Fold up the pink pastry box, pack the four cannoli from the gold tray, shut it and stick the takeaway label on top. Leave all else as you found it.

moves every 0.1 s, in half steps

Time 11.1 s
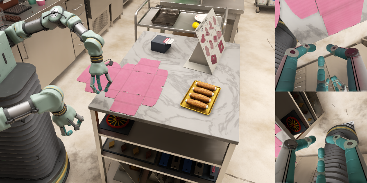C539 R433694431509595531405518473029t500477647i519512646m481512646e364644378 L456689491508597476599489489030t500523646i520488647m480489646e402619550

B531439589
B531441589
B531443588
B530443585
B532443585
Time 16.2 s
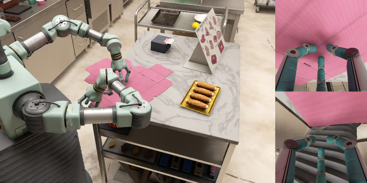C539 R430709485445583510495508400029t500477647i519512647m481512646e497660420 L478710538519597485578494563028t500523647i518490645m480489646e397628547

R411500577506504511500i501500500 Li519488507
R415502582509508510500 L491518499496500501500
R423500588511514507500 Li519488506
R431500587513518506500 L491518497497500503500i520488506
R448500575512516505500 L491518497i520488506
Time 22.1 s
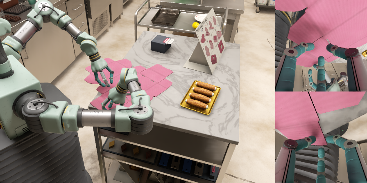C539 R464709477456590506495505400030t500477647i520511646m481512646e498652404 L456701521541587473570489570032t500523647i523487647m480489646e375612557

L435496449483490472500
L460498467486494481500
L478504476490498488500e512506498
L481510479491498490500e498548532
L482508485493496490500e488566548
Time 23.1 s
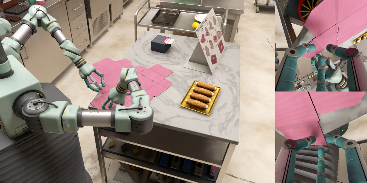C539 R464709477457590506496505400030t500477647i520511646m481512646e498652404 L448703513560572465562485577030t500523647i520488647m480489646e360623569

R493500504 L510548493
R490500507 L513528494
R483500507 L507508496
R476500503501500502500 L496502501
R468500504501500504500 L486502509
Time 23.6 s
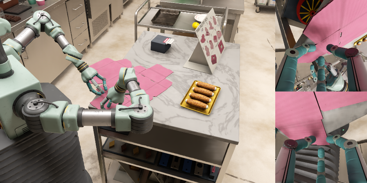C539 R462709478456590506495505400030t500477647i520511646m481512646e498652406 L451708513561572466561485577030t500523647i519488647m480489646e363631571

R459500505 L481502514
R449502510502500506500 L477502520e504482494
R439502513502500506500 L474502523e504476492
R433502515502500508500 L472504526
R434500517502500508500i500500501 L473506527
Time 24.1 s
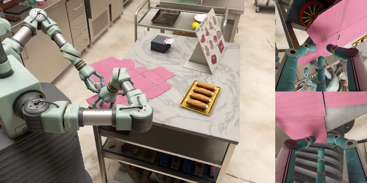C539 R450709481452587507495506400030t500477647i520511646m481512646e498655409 L446708518561571466561485578029t500523647i519489646m480489646e358628572

R435500521502500508500 L474508529
R436500524502500508500 L476508531
R435500527502500508500i499500500 L478508530i503499501
R440498530502500508500i499499500 L480506529
R455498523 L484504522i505498502
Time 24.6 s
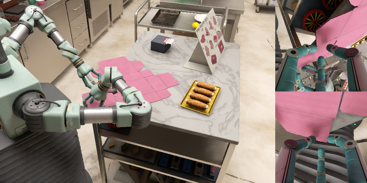C539 R437709487447584509495507400030t500477647i520513647m481512646e498659418 L442708525561571465561485578028t500523647i517490645m480489646e353625572

hold
Li506498502
Ri499497499 L496504495
Li501499500
Li498500499
hold
Ri501500500 L494504496
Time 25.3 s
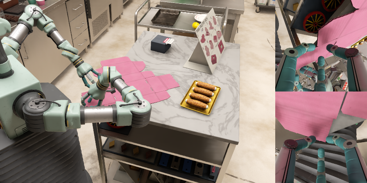C539 R436709488447584509495508400029t500477647i519511646m481512646e497660420 L442709527561572466561485577031t500523647i522488647m480489646e352623571

L494506494
Li498501500
hold
Li498500500
hold
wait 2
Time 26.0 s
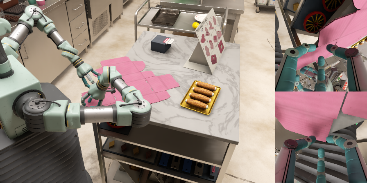C539 R436709488447584509495508400030t500477647i520511647m481512646e497660420 L441709526561572466561485577030t500523647i520489647m480489646e352625572

Ri500501500 Le526504496
Li499499500e516522503
Le509536508
Le504546511
Ri500499500 Le502552512
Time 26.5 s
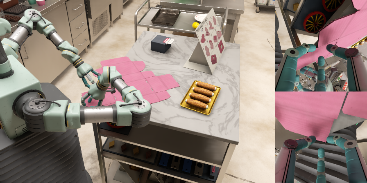C539 R436709488447584509495508400030t500477647i520512646m481512646e497660420 L442709526561572466561485578030t500523647i520488647m480489646e349630574

L497500497e500560513
Le503562510
Le502566508
Le501566508
R492500502 L494502500e500564506
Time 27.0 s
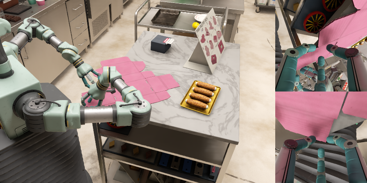C539 R436709488447584509495507400030t500477647i520512647m481512646e497660420 L442709526561572465562485577030t500523647i520489647m480489646e344644577

R476498512501500502500 L491500511e501544502
R459502524501500504500i500499500e495516525 L488504523i499499500
R449504531500500506500e493518536 L486504530
R449502537502502506500 L488498533
R450506539502502508500i500498500 L489502531
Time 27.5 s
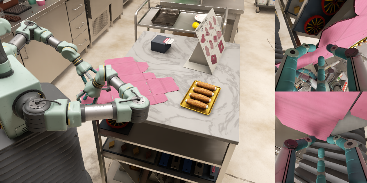C539 R428709493444582510494508400030t500477647i519513646m481512646e496661427 L440710532561572466561485577030t500523647i520488647m480489646e339648578

R450504541502502508500 L489500533
R452502541504502507500 L493500532
R455502542506506504500 L493500532
R457500543508508504500i501498500 L495500531
R459500542507510502500 L495500529
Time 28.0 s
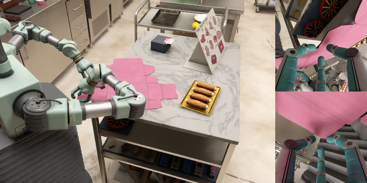C539 R418709503441579515490511401030t500477647i520512647m481512646e493665437 L439709539561571466561485577030t500523647i520489647m480489646e335649578

R459500536507510502500 L497502522
R461500529507508502500 L498502513
R462500518505506503500i500498500 L498502501
R462500512504506501500 L497500490
R459500503 L494500481i500499500
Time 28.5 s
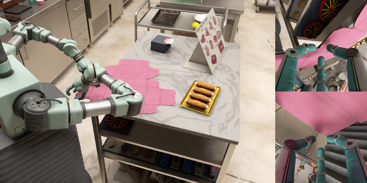C539 R411709508441578521484515402030t500477647i521511647m481512646e490668443 L439710541561571466561485577030t500523647i520489647m480489646e334649578

R461500498 L492500475
R471502495i499498500 L491500480
R484500495 Li499498500
R491498492 L495496504
R493492490i499499499 L495490512
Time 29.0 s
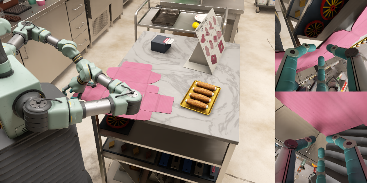C539 R407709507441578522484515402029t500477647i520510647m481512646e488668446 L438709538561571465561485577030t500523647i520488647m480489646e334649578

R492478488 L494476514i499498500
R492466488i500501500 L495466512i500501500
R493472492i501502500 L496472508
R494486496500498500500
hold
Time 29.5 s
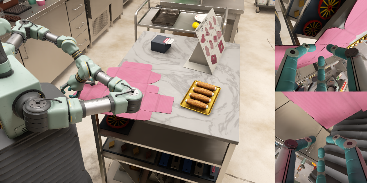C539 R406704506441578522484515402030t500477647i520511646m481512646e489665446 L438704541561571466561485577030t500523647i520489647m480489646e333647578

hold
hold
hold
R496500499
L496500499
R496500499 L496500501
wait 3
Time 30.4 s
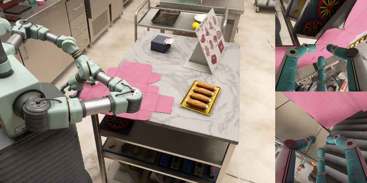C539 R406704506440577521485515402030t500477647i520511646m481512646e489665446 L438704541561571466561485578030t500523647i520489647m480489646e332647578

R494478500 L496478499
R502460499499504498500t500496500i504502500m496502500 L499460504501496502500t500504500i504498500m496497500
R542458506497520497500t500495500m495502500 L512454532504482505500t500505500i505497500
R590472511494540494500 L528466562506464511500
R623484517492552494500i502501500 L540476586507450515500m498499500e565452492
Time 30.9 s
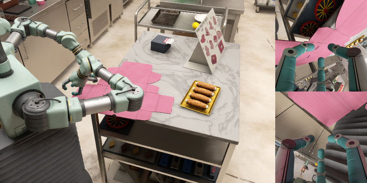C539 R413698507444579526475514404038t500473647i523513646m477513646e491660442 L440698546562574472554486583039t500527647i524486647m477486646e333642578

R633488516491556492500 L545478595509446516500
R634488518491558492500 L546478597509446516500
R632486519493558490500 L544478597509446516500
R632486519493558490500 L543478595509444516500
R632488519491558492500 L545478595509444516500
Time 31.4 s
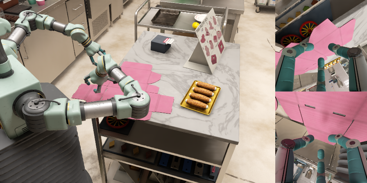C539 R444695511464584542437511423040t500472647i524514646m476514646e496654426 L451693568557582502518485597040t500528647i525486647m476486646e345631575

R632488519491558492500 L545480595509444516500
R633488521491558492500 L546480597511446515500e622472461
R633488521491558490500 L546480597511446515500
R633488521493558490500 L541480590509448516500
R633488521493558490500 L528486560507464510500
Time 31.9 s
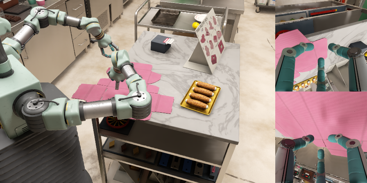C539 R475693515489588546410511457040t500472647i524514646m476514646e497649421 L462689591540587529480478595040t500528647i525486647m476486646e365624568

R631486521493558490500 L511492528504482505500
R631486521491558490500
R629484522491558490500
R631488521491558492500
R631488523493558492500
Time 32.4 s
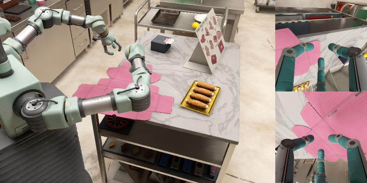C539 R506690520514591540401515499040t500472647i524514646m476514646e496643426 L464688594535588533473476593040t500528647i525486647m476486646e370624566

R633488523493558490500
R622486522493554490500
R582490514494538494500
R535494506
hold
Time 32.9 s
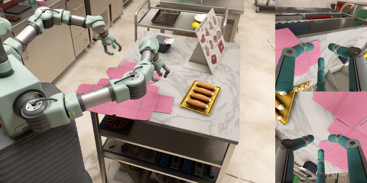C539 R530688523529592527407520532040t500472647i524514646m476514646e492639438 L464688594535588533473476593040t500528647i525486647m476486646e370624566

R496498499
R496498499501500497500
hold
R494500500
hold
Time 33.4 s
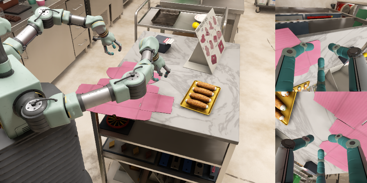C539 R531688523530591528408521532040t500472647i524514646m476514646e492639438 L464688594535588533473476593040t500528647i525486647m476486646e370624566

hold
B499495504
B497487510
B494478518
L498498492 B492469525
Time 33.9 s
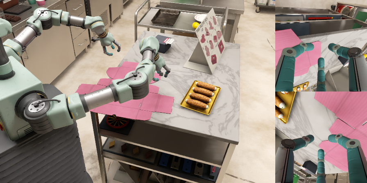C539 R531689524529591529406521529040t500472647i524514646m476514646e495639437 L462689593534588534470476592040t500528647i525486647m476486646e369624562

B489459533
B488451539
B487446543
B486441548
B485436552
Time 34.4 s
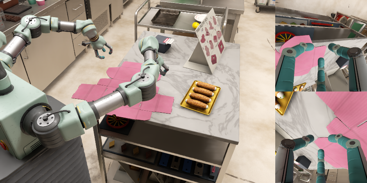C539 R528687524525591533403521514040t500472647i524514646m476514646e507640434 L449688581529587539456476586040t500528647i525486647m476486646e367624538

B485432554
B485430556
B485429556
L493494498 B484430556
R497496499 B485433554
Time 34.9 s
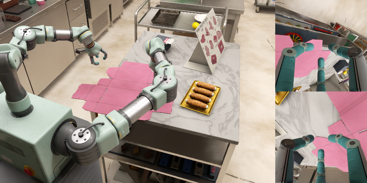C539 R530688525517591537402521494040t500472647i524514646m476514646e526641433 L441688565520588544439476576040t500528647i525486647m476486646e369625506

B485437551
B486441547
B487447543
B489454538
B491462531
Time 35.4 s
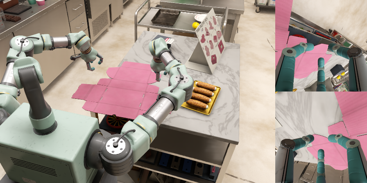C539 R531689526511591539404521479040t500472647i524514646m476514646e540641434 L436688551513588547428476565040t500528647i525486647m476486646e374625481

B493470524
B495479517
B497489509
hold
hold
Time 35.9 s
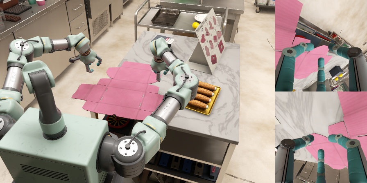C539 R530689526509591540406521475040t500472647i524514646m476514646e545641435 L435689548511588547425476562040t500528647i525486647m476486646e377625473

hold
hold
hold
hold
hold
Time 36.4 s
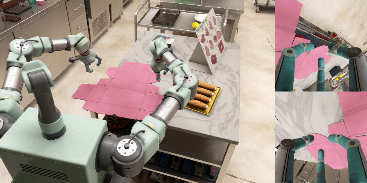C539 R530688526509591540406521475040t500472647i524514646m476514646e546641435 L435689548511588547425476562040t500528647i525486647m476486646e377625473

hold
R507536489 L508536491
R517572482500502500500 L517572486500502500500
R521602479 L519598486
R515598487 L514594491
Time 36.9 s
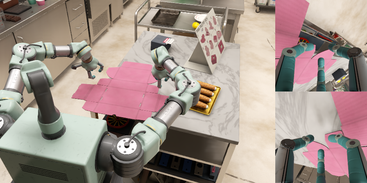C539 R533701524510591539405521475040t500472647i524514646m476514646e549647433 L437701547511588547426476563040t500528647i525486647m476486646e378630474

R506574492 L506572494
R500546494 L501546496
R497520497 L499518496
R498506494 L496506495
R498504486i502502501 L494500487
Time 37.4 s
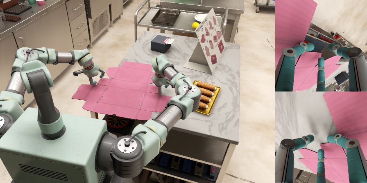C539 R533709523510591540405521476038t500472647i522512645m476514646e550653433 L438709546511588547426476563040t500528647i524486646m476486646e379636476

R497502472i503503502 L491500478
R493500452 L488498462
R488500437i506504503 L485498446
R483500426i508505503 L486496435
R480502424i509505503 L485496433i502499501
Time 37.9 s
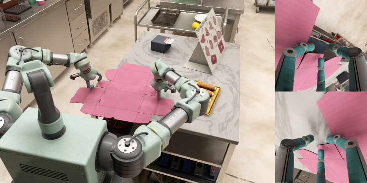C539 R531709512510591540405521476036t500472647i520512645m476514646e557653427 L435709536511588547426476563039t500528647i523487646m476486646e372633474

R481502426i509506503 L486498435e472482490
R481502426i510506503 L485500440e474486491
R483502426i511507503 L490500457e486490494
R483502428 L495498477i503498501
R488504449i511507503 Li503497501
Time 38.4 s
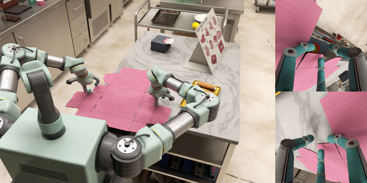C539 R527709499510591540405521476038t500472647i522513646m476514646e564652418 L433709527511588547426476563039t500528647i523487646m476486646e367630472

R493504471i511507503
Ri512507503 Li503497501
hold
Ri513507504
Ri513508504 Li503498501
R504496499 L497490505
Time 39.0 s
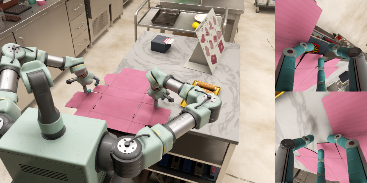C539 R526709496510591540405521476038t500472647i523513646m476514646e565652417 L433709527511588547426476563040t500528647i524486647m476486646e367630472

R512484505i513508503 L496476514
R515468508i513508503 L495460516
R510454505t500501500i508503502 L497450511i501500500
R477456501494490500500t500502499i494495498m502499500 L497454484494500489500i498501499
R429474495481474500500t500508497i482489494m509495497 L497468451481498473500t500501500i499501499m499499500
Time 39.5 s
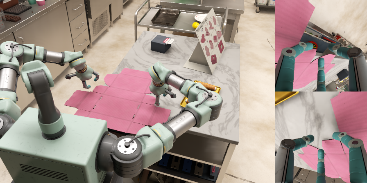C539 R528703497509592539406520474046t500473647i533519649m476513646e565648417 L432702529512588546426477563042t500528647i526485647m476486646e365627471

R389494494472460498500t500502500i491495497m502499500 L492484423470496457500t500509500i506497499m491495500
R370504495467454496500t500503500i493496498m504498499 L491492413463496449500t500515500i512493500m487492500
R368508494465452496500t500507498i491495496m508496497 L492494410462496447500e402552470
R370506495465450496500t500498501i500500501m498502501 L496494409462496447500i507496500m493496500e407556467
R372506493466450498500 L497494406462494447500e415560464
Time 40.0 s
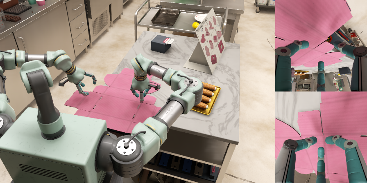C539 R501704496501598517420512441022t500480645i517510644m484509644e549644433 L432700511543587524423521561068t500543647i536479647m464479647e345635465

R372508493466452498500 L497494406463494449500e418564459
R397506493474462498500 L495494407463496449500e423568455
R442502495485478499500 L497496406462496447500e425572450
R482498497 L497496406462496447500
L501496405462496447500
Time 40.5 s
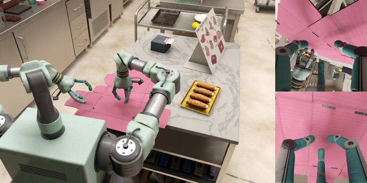C539 R482705495501600500438500422034t500475647i521512647m478513646e531642444 L431699490573568504438564545070t500543647i537479647m463479647e327649455

L502496407463496449500
L500498408463496449500
L498498408463496449500
L497498406462496447500
L500496408463494449500
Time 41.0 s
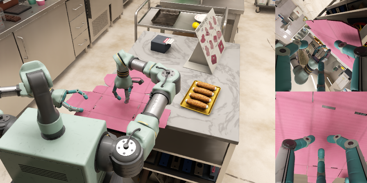C539 R482705495500600500438500422034t500475647i521512647m478513646e531642444 L432698469594534491468593520070t500543647i537479647m463478647e315665441

L502496407463494449500
L502496426470496459500
L501498456
hold
hold
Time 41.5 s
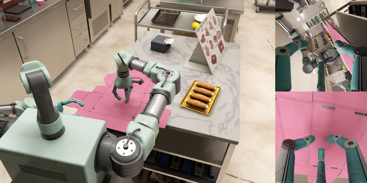C539 R482705495500600500438500422034t500475647i521512647m478513646e531642444 L431697456599508490493600501070t500543647i537479647m463478647e311676431

L503498497499500498500
hold
hold
hold
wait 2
R504494499 L504496499
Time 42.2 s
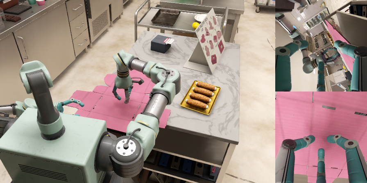C539 R482705495500600500438500422034t500475647i521512647m478513646e531642444 L432697456599507490493600501070t500543647i537479647m463478647e311677431

R506494498 L506494498
hold
hold
hold
hold
R501522497501500502500 L503520497
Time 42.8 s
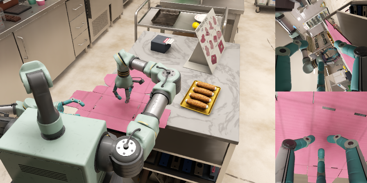C539 R483705495500600500438500422034t500475647i521512647m478513646e532642444 L432696456599507490493600501070t500543647i537479647m463478647e312677432

R499542498 L507544496
R499552498 L516558497
R499540498 L525554500501500502500
R501524496 L536534514
R501524496 L541518529
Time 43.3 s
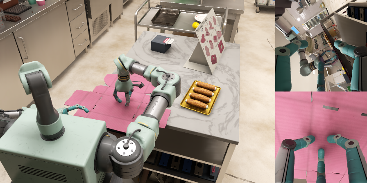C539 R483710495500600501438501422034t500475646i521512646m478513646e532646444 L437707456599507490493600501070t500543647i537479647m463478647e316684434

Ri501501501m499500501 L533506530
L518496515
Rt500502500i498499500m502499500 L508472506500496506500
Rt500505498i494497498m506496498 L508448504500494513500
L512432511502492518500
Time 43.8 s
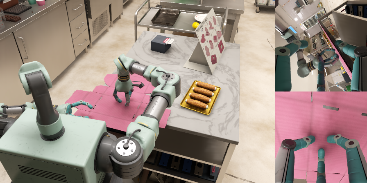C539 R483711495500600501437501422033t500475646i521512645m479513646e532646444 L440704460599510492490599501071t500544647i537479647m463478647e319682439

Ri494497498m506496498 L517430520500492521500
Rt500504499i495497499m505496499 L522434531502494525500t500496500
L526440542502496527500e530388560
Rt500502500i498500501m502499500 L533450550503500528500t500493499e543384564
Rt500501501i501502502m501500501 L537462562504504532500t500493499e558392563
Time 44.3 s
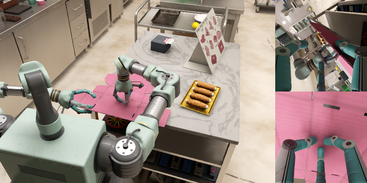C539 R482711495500600501438501422020t500480644i514508642m484508643e532646444 L445691467595530495470595500071t500545647i537479647m463478647e322658450

Rt500499501i503502502m499502502 L538476568505510534500t500493499e571406564
Rt500497502i504502503m497502503 L540488571507516534500t500494500e576424560
Ri505503503 L538506568507522534500e588450560
Rt500496503i506503503m496502503 L537518564506524532500
Rt500495503 L529520545505520523500
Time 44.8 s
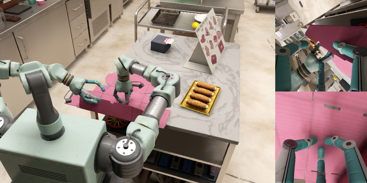C539 R482711496500600502438501422020t500481644i515509643m484509644e532646444 L452691481583553484447585509068t500540646i537479647m463478647e339642463

Ri506503503m495503503 Lt500499500
hold
Lt500502500
Lt500503500
Lt500504500
Lt500504501
Lt500505501
Lt500505501
Ri506503503 L502500499t500507501i501499500m499499500
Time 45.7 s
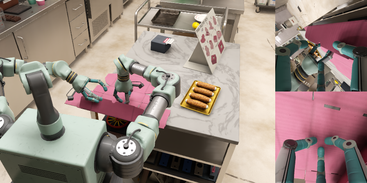C539 R482711495500600502438501422021t500481644i515509644m484509644e532646444 L453692483581556482445583511068t500540646i537479647m463478647e344641466

L496476495500494494500t500509501i502499500m498499500
L489446487500488485500t500510500
L489434485501490491500t500509500i502499500m498499500
R504518492 L494442487508500504500
R504500492m494504502 L506464498515512520500t500502500
